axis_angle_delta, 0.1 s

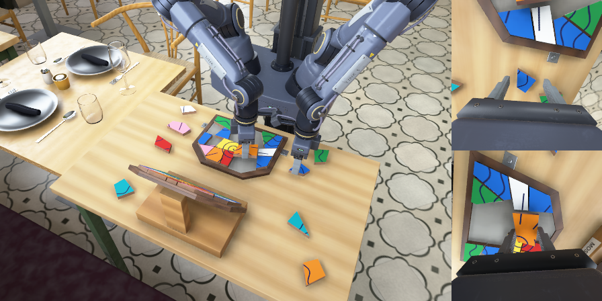R 399 63 46, 0 1 -100, 86 51 0, 45. L 358 227 37, 0 -1 -100, -99 -16 0, 71. Base. Camera 1048 374 789, -60 -35 -72, -50 87 -1

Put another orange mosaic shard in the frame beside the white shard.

right position: 0.0 0.0 -0.1; gripper: 3.5
left position: 0.0 0.0 -0.2; rotation: 0.78 0.63 0.00 0.2
base: 0.0 0.0 0.0
